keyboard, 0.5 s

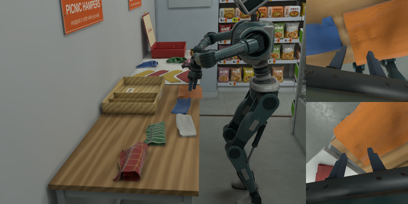R 262 643 2260, -17 98 1, -55 -9 -83, 50. L 231 645 2041, -18 98 3, 55 7 83, 50. Base. Camera 706, -1 34 94, 100 4 0

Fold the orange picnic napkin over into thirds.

R> d21 r5 s1 k3 e16 j8 L> d21 r5 s6 k3 e16 j9
